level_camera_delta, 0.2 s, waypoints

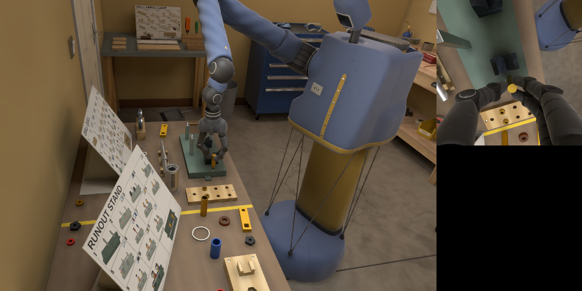R 40 744 1101, 8 100 1, 99 -7 -11, 7, tips 0 -14 176, 15 15 178, -15 16 178. Base. Camera 845, 4 53 84, 100 -8 0

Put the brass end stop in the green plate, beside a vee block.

R501504500500500500493t500507497i500494498m500495498 B500500500
